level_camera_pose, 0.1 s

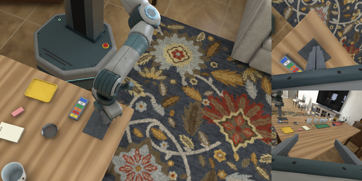R -658 844 834, 37 26 -89, -90 -13 -41, 128. L -11 1041 491, 1 100 -3, 57 -2 -82, 1. Camera 1070, 9 85 52, 100 -10 0
R335711459537526411410487459128 L497760373501600497557498418001

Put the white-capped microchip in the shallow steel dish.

L487756370502599487518487402000
